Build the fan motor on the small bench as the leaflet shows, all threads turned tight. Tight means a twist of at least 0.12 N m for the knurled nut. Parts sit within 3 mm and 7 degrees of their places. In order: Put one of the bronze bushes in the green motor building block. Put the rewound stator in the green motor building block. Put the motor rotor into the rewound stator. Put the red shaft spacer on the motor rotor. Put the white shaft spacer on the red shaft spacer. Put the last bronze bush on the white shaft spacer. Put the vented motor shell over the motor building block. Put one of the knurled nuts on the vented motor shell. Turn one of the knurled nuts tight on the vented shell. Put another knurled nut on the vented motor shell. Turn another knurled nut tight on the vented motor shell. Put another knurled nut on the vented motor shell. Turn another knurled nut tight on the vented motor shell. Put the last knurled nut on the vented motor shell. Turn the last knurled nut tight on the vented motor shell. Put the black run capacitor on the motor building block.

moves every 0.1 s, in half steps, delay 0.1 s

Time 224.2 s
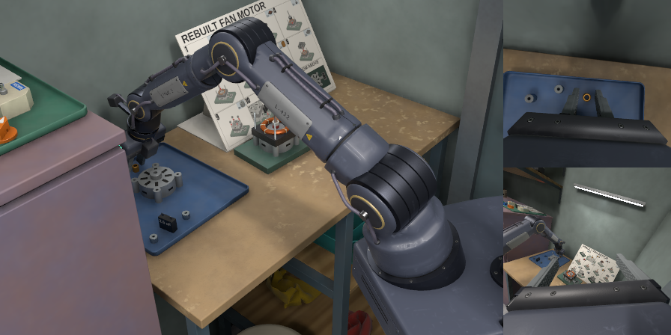C535 R604594543405507531526461588110e673582447 L419712555468590530567500574030e490615498

hold
hold
hold
hold
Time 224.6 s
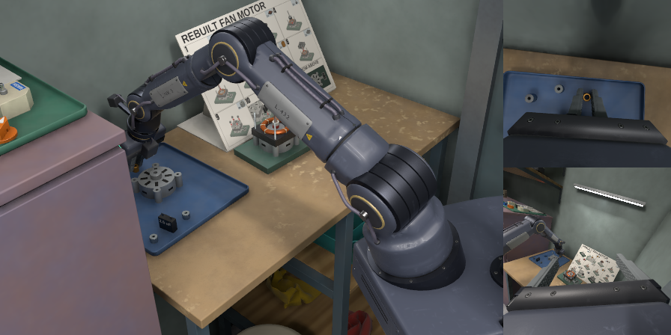C535 R604594543405507531526461588110e673582447 L419712555468590530567500574015e490615498

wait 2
L506478501500502500500
L516458503500504500500
L545444507500510500500
L577444514500514500500
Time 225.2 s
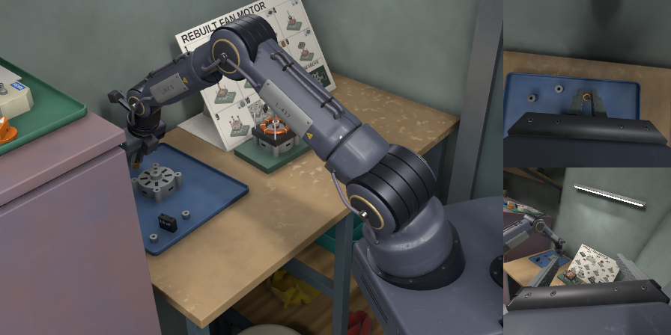C535 R603594543405507531526461588110e673582447 L420709555468590530568500573015e491613497

L598446520500518500500e554434491
L604454521500518500500
L608454522500520500500
L610454522500520500500
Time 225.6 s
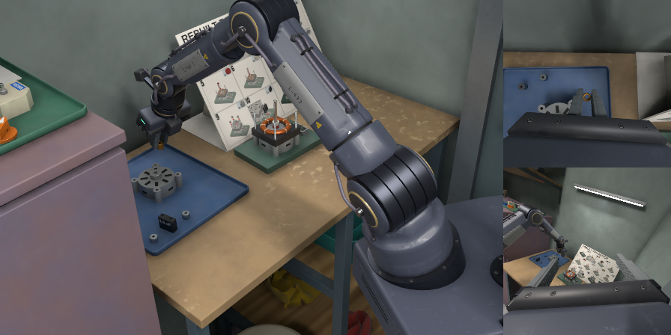C535 R604594543405507531526461588110e673582447 L438698559472590534576500565015e501600495

L606452521500518500500
L606450521500518500500
L604450519500518500500
L602450519500518500500
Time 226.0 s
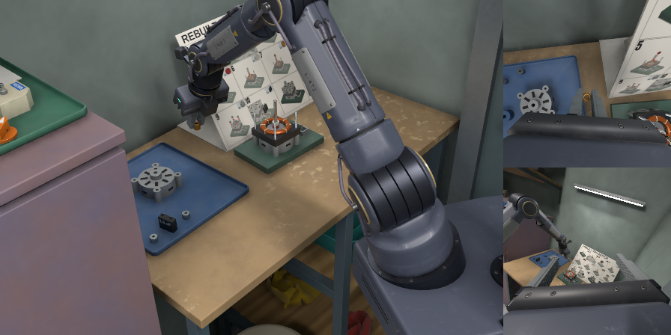C535 R604594543405507531526461588110e673582447 L460689564476590537584500554015e512590491

L604450521500518498500
L606450521498520498500
L604452519498518500500
L604454519500518500500
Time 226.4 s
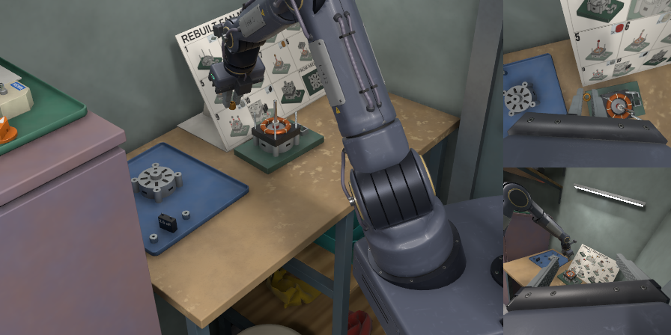C535 R604594543405507531526461588110e673582447 L481679568482590540591500542015e521583486

L596466518500516500500
L581484515500514500500
L547506510500510500500
L520520503
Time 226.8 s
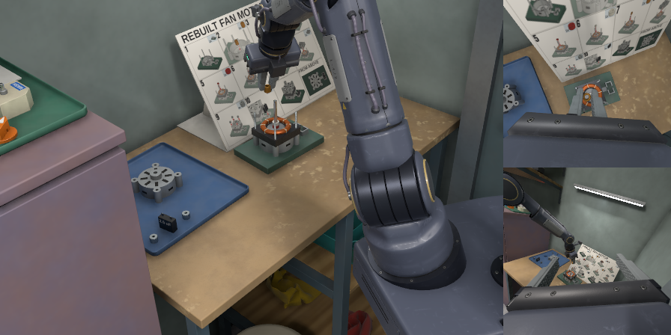C535 R604594543405507531526461588110e673582447 L500672572486590541595500532015e528580483

L504518499
hold
hold
L500498498
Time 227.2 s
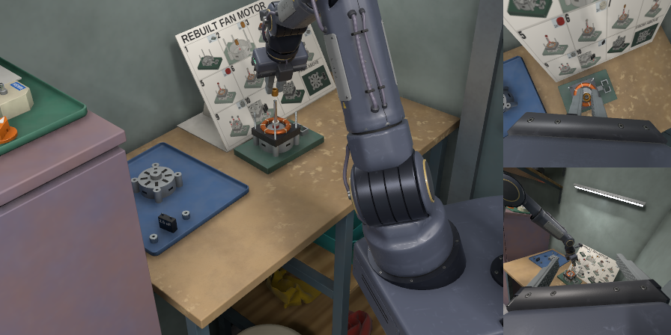C535 R604594543405507531526461588110e673582447 L503675573487590542595500530015e528580484

hold
hold
hold
hold
L498500498
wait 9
L502500498
L502502498
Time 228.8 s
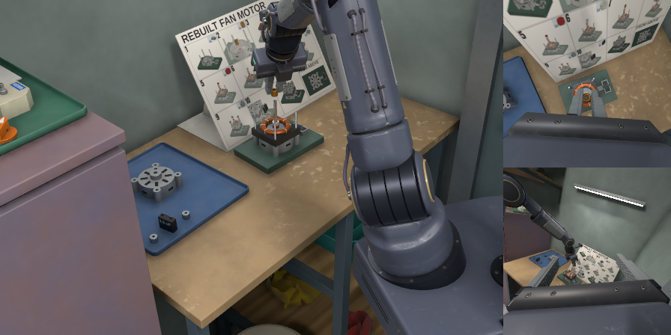C535 R604594543405507531526461588110e673582447 L503675573487590542595500530015e528580484

L502506498
L501508496
L501510496
L500510498
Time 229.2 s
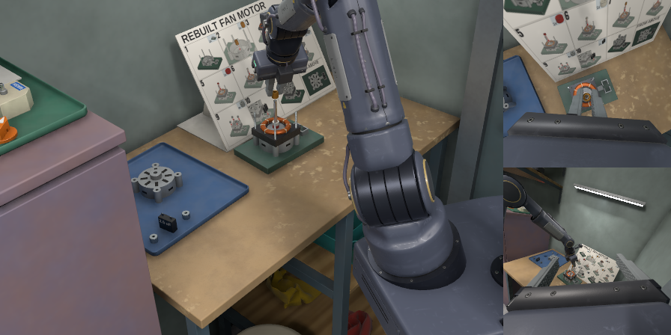C535 R604594543405507531526461588110e673582447 L503677573487590542595500530015e528581485

L500510498
L500510498
L500510498
L500510498
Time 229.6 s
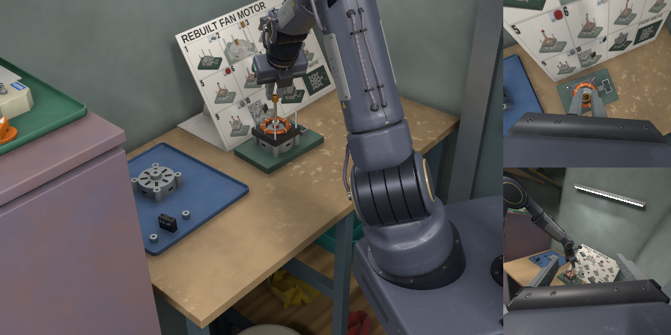C535 R604594543405507531526461588110e673582447 L503679573487590542595500530015e528581486

L501510496
L501510496
L500510498
L500510498
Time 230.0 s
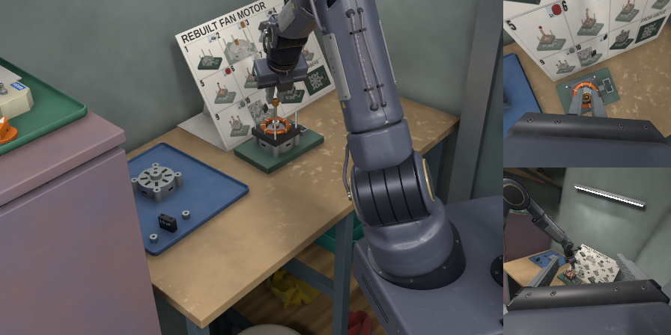C535 R604594543405507531526461588110e673582447 L503682573487590542595500530015e528582487

L500508498
L500508498
L500510498
L500510498
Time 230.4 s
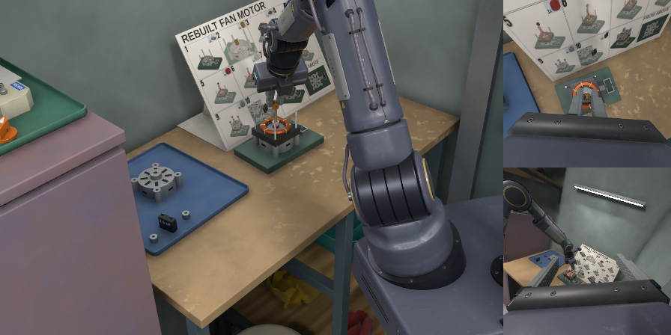C535 R604594543405507531526461588110e673582447 L503684573487590542595500530015e528583489

L500510498
L500508498
L501510496
L501510496
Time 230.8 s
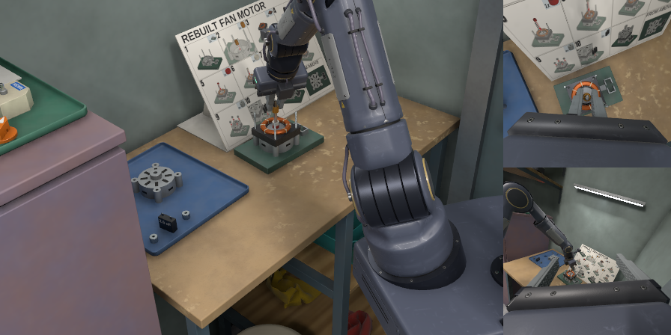C535 R604594543405507531526461588110e673582447 L503686573487590542595500530015e527583490

L500510498
L500510498
L500510498
L501510496
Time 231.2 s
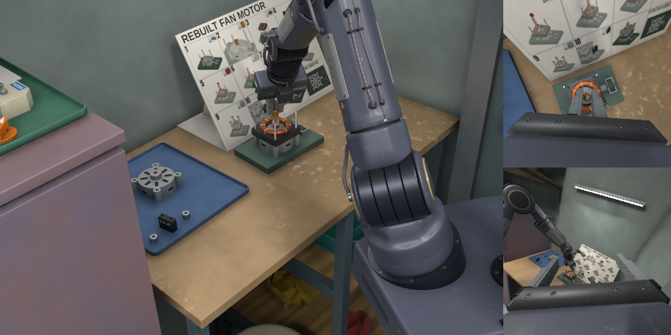C535 R604594543405507531526461588110e673582447 L503689573487590542595500530015e527584491

L500508498
L500508498
L500508498
L501510496
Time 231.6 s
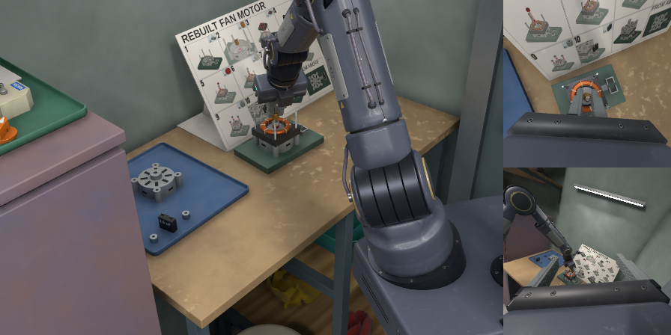C535 R604594543405507531526461588110e673582447 L503691573487590542595500530015e527585493

L500510498
L500508498
hold
hold
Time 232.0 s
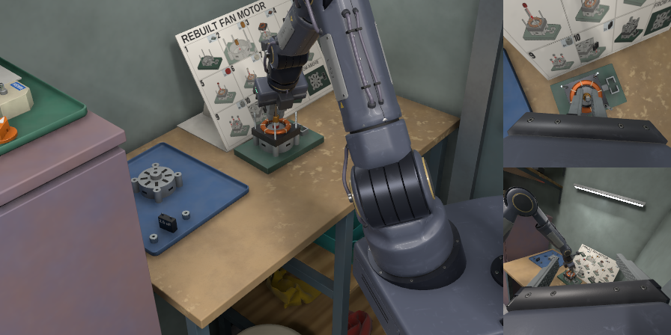C535 R604594543405507531526461588110e673582447 L503693573487590542595500530015e527586494

hold
L501502496500500500510
L501502496500500500509
hold
hold
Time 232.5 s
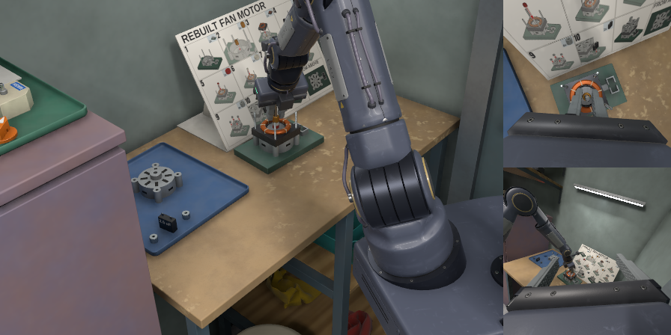C535 R604594543405507531526461588110e673582447 L503693572487590542595500530024e527586494

L500494498
L500478498
L497458495500496500540
L485434490500490500540
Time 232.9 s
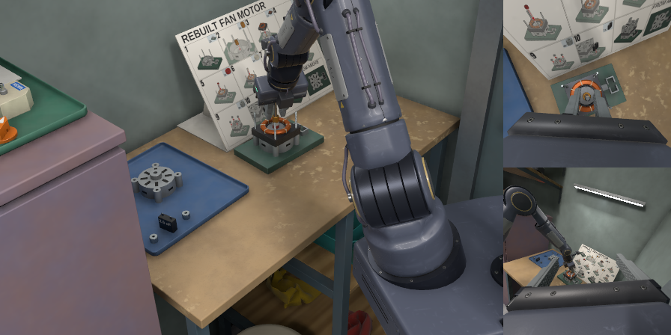C535 R604594543405507531526461588110e673582447 L503691572487590542595500530024e527585493

L471422481500482500540
L443442462500478500540
L421470449500476500540
L406500440500476500540
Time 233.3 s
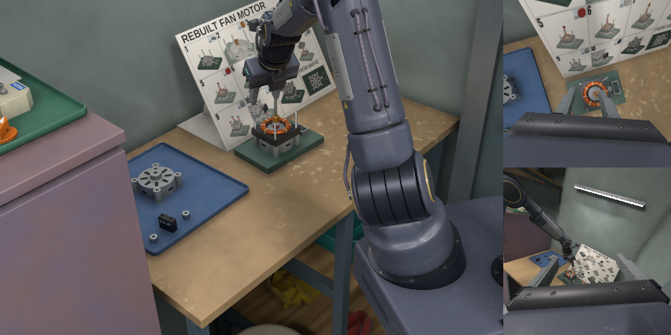C535 R604594543405507531526461588110e673582447 L495678567481590540591500542052e528580485

L405516438500476500540
L405530436500474500528
L409532439500474500500
L411536439500476500500
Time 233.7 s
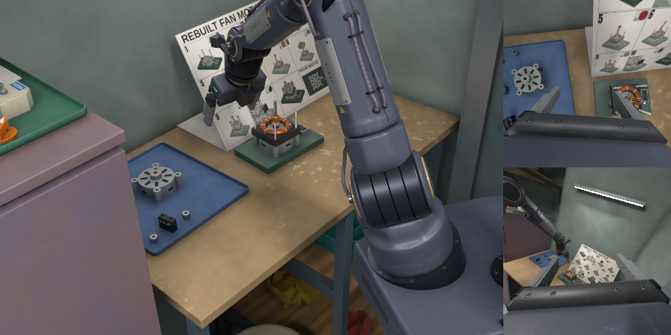C535 R604594543405507531526461588110e673582447 L475682555475590536582500557102e523581481

L410540441500476500500
L410544441500474502500
L412546441500474502500
L418544444500476500500
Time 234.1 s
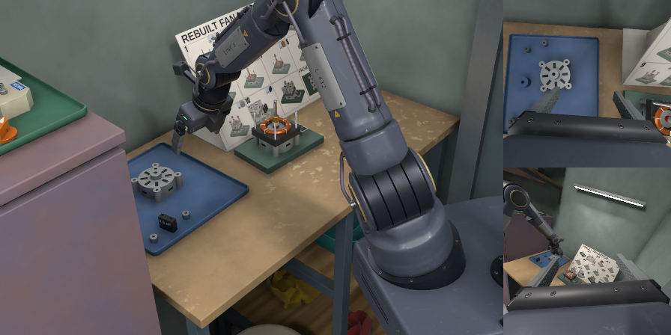C535 R604594543405507531526461588110e673582447 L457691543469590531570500571102e515584483

L422542447500478500500
L440532458500482500500
L458522469500488500500
L480508487
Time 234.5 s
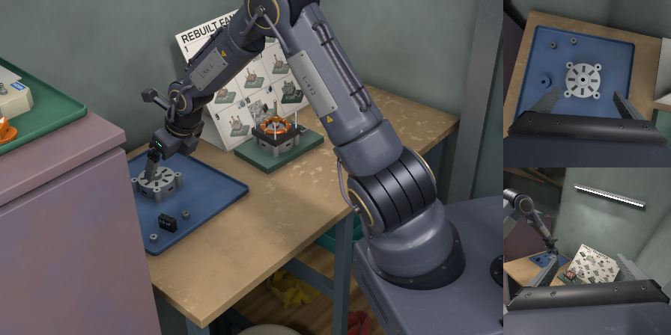C535 R604594543405507531526461588110e673582447 L442699533465590526559500580102e507590485

L495502495500498502500
hold
hold
hold
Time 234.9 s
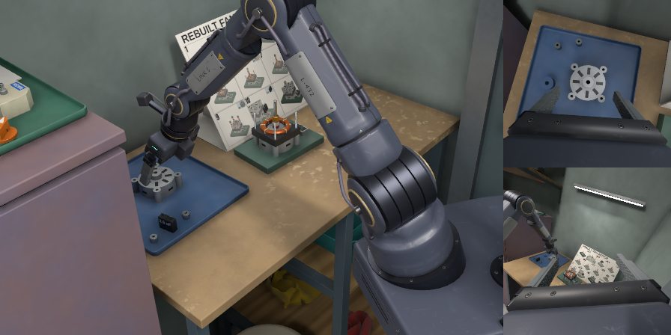C535 R604594543405507531526461588110e673582447 L440700533464590525558500581102e505591485

hold
L491502505
L482508513
L472518522
L472524522
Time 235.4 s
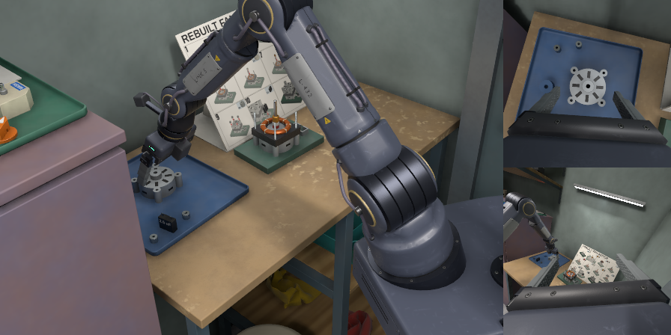C535 R604594543405507531526461588110e673582447 L438701534464590525558500581102e504592487

L482532513
L495536505
L500532500
L502522498
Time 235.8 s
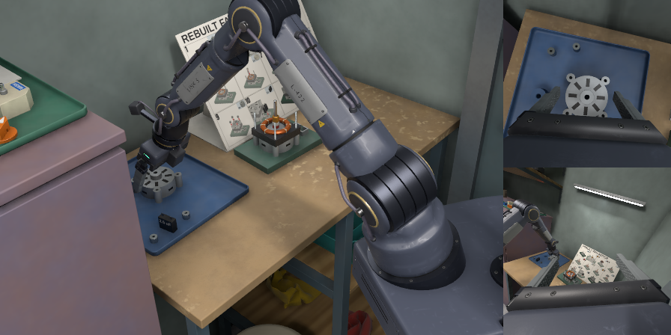C535 R604594543405507531526461588110e673582447 L434708537464590525558500581102e500598491

L502512498
hold
hold
L500498498500500498472
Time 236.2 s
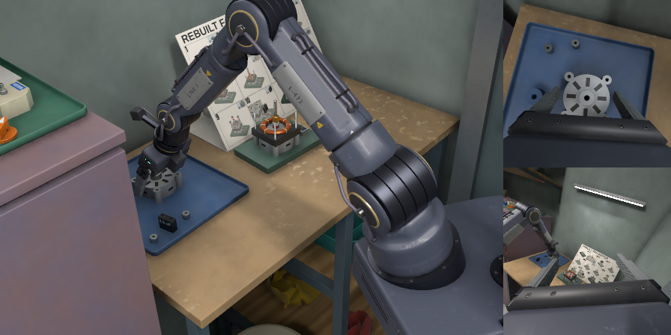C535 R604594543405507531526461588110e673582447 L434711537464590525558500581102e499600492

hold
hold
L502496498
hold
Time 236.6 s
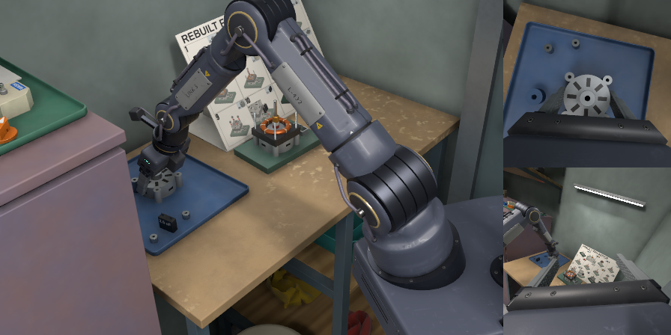C535 R604594543405507531526461588110e673582447 L434711537465590525558500581082e498600492

hold
hold
L500498498500500502490
hold
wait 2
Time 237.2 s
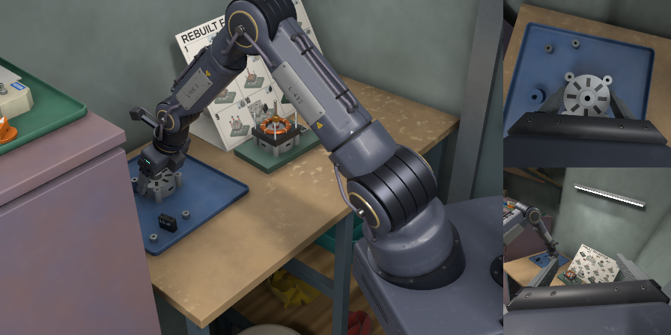C535 R604594543405507531526461588110e673582447 L434711537464590525558500581082e498600492

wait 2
L506478499
L515458505502502500500
L540438519502504500500
L562432530500506500500
L581430539500508500500
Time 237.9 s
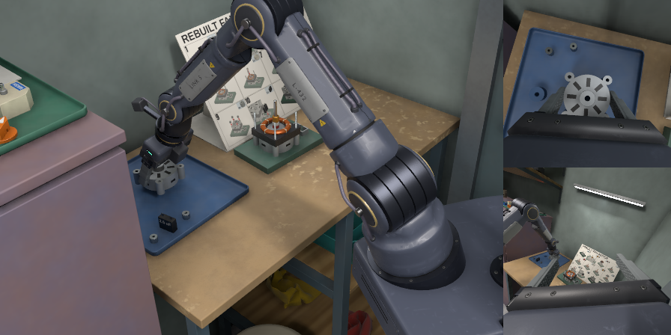C535 R604594542405507531526461588110e673582447 L437704539465590526559499581082e502596490

L588434543500508500500
L590438543500508500500e575464500
L592440545500508500500
L594442548500508500500
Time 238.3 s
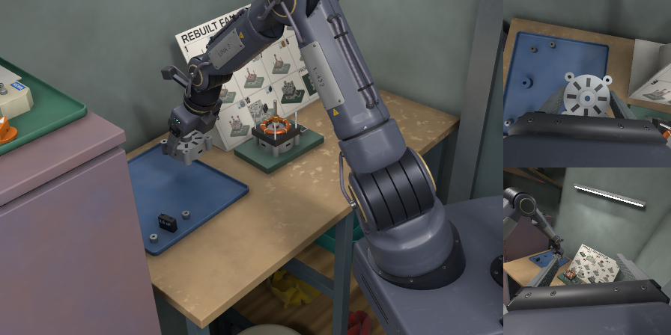C535 R604594543405507531526461588110e673582447 L454691547466590528563500577082e517587490

L592446545500508500500
L594450546500508500500
L596452548500508500500
L596458548500508500500
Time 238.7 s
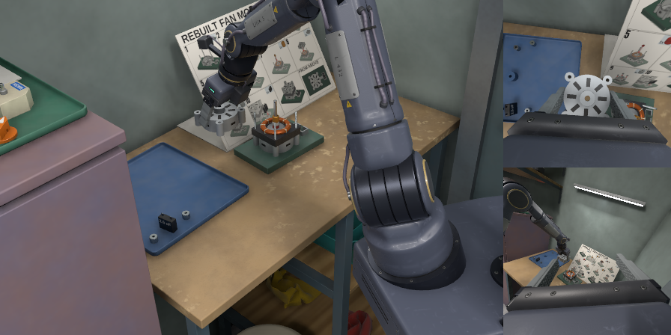C535 R604594543405507531526461588110e673582447 L474680557468590530568500574082e530582488

L599462549500508500500
L596472546500508500500
L588484543500506500500
L562508530502504500500
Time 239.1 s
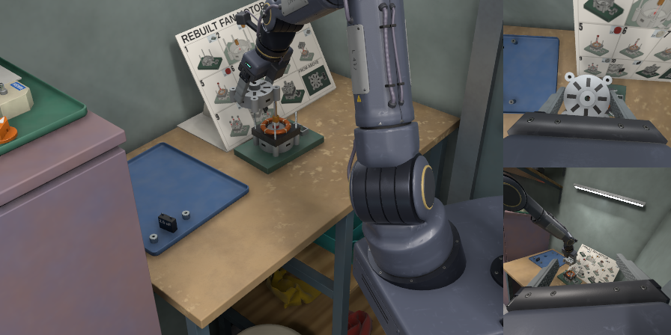C535 R604594543405507531526461588110e673582447 L493672567469590531572500570082e541580488

L534532516502504498500
L513544504
L504542501
L500524498500500500500
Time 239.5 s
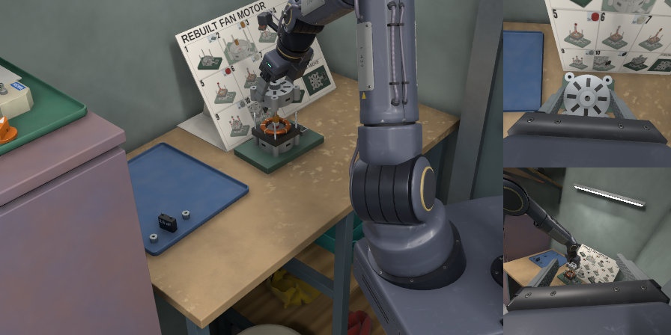C535 R604594543405507531526461588110e673582447 L503677572471590533574499568082e546582492

hold
L501498496
hold
hold
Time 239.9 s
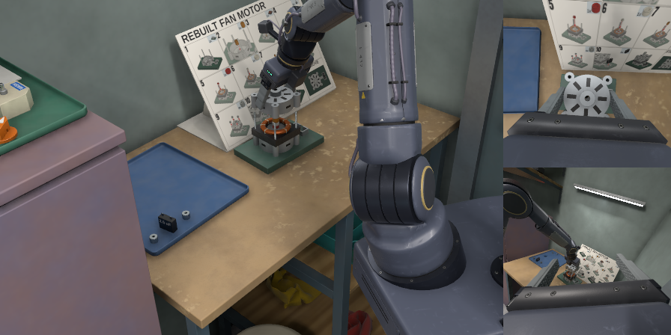C535 R604594543405507531526461588110e673582447 L503681572471590533574499568082e546583494

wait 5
L498500498
L498502498
L498504498
L498504498
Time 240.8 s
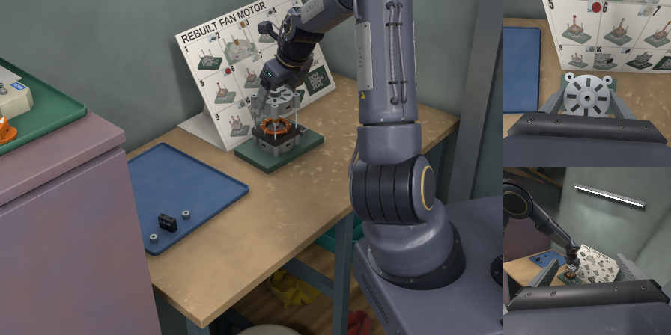C535 R604594543405507531526461588110e673582447 L502681572471590533574499568082e545583494

L498506498
L498508498
L498510498
L498510498
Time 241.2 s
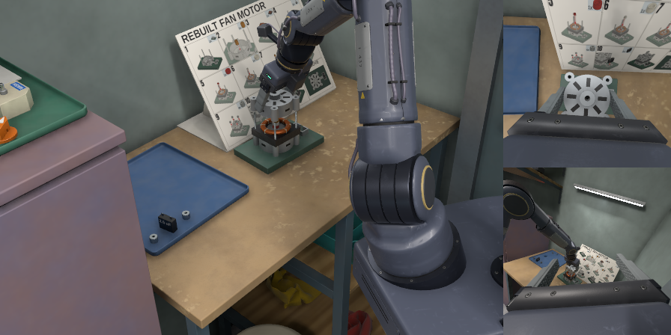C535 R604594543405507531526461588110e673582447 L502683572471590533574499568082e545584495

L500510498
L500508498
L500508498
L500510498
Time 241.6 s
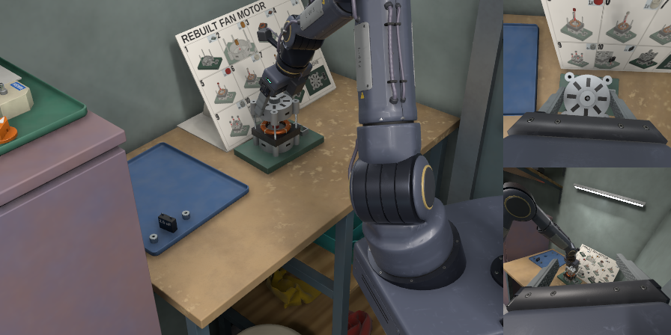C535 R604594543405507531526461588110e673582447 L502686572471590533574500568082e545585497

L500510498
L500510498
L500510498
L500510498
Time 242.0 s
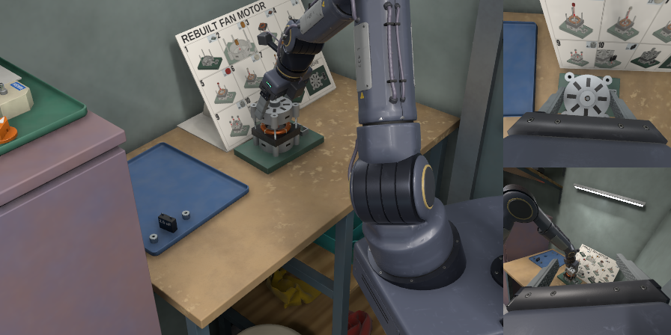C535 R604594543405507531526461588110e673582447 L502688572471590533574499568082e545585498

L500508498
L500508498
L500510498
L500510498
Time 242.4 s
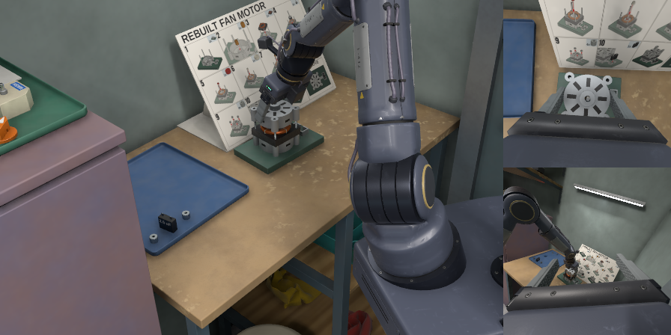C535 R604594543405507531526461588110e673582447 L502690572471590533574499568082e545586499

L500510498
L500508498
L498510498
L498510498
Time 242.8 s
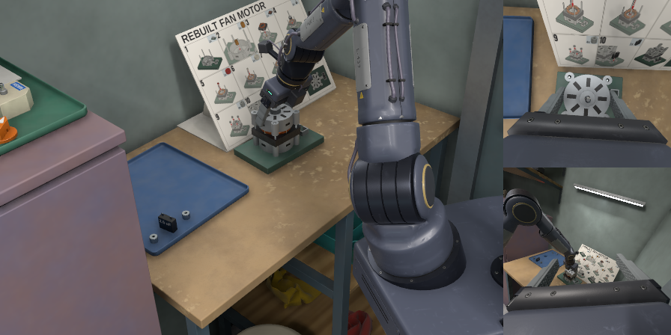C535 R604594543405507531526461588110e673582447 L502693572471590533574499568082e545587501

L500510498
L500508498
L500508498
L500508498
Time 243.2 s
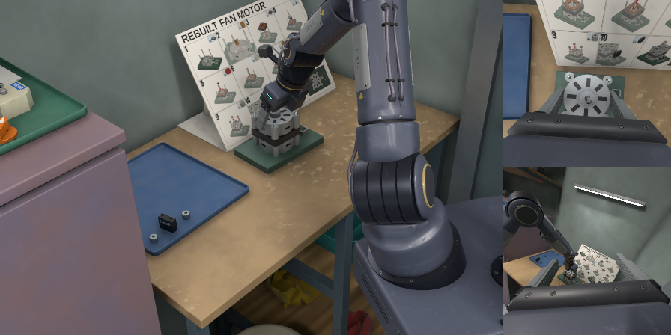C535 R604594543405507531526461588110e673582447 L502695572471590533574500568082e545588502

L500506498
hold
hold
L501504496
L501502496500500500512
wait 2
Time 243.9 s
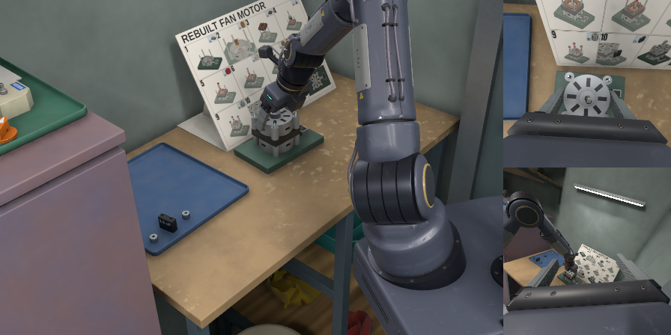C535 R604594543405507531526461588110e673582447 L502695572470590533574500568082e545589503

hold
hold
hold
L500494498
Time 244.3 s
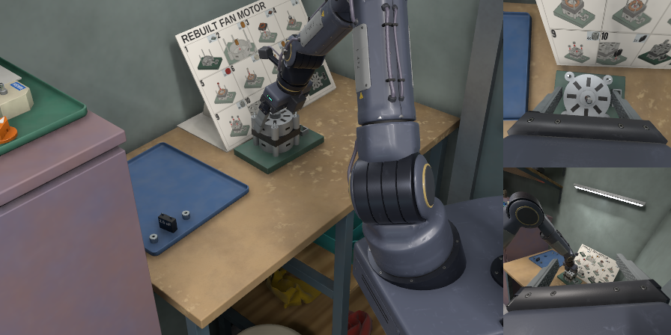C535 R604594543405507531526461588110e673582447 L502696572470590532574500568094e545589503

L500480498
L499460496500500500460
L496434487500498498460
L488422472501494496460
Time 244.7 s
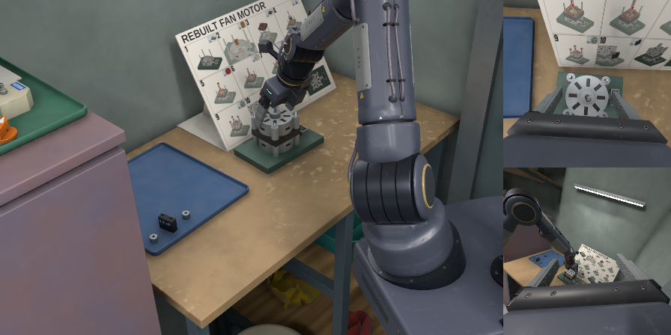C535 R604594543405507531526461588110e673582447 L502691572470590532574500568094e545587500

L476434446501492494460
L464460419499492494460
L457488404497492493470
L455510402495492495500
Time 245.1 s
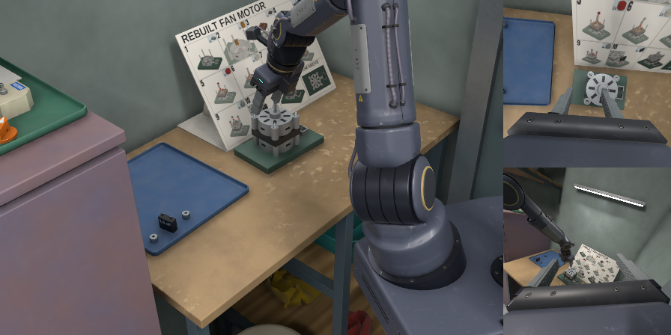C535 R604594543405507531526461588110e673582447 L497679560473591531570497571050e541580487

L449524401493490495500
L445530404491490492500
L438534409489490490500
L435536416490492488500
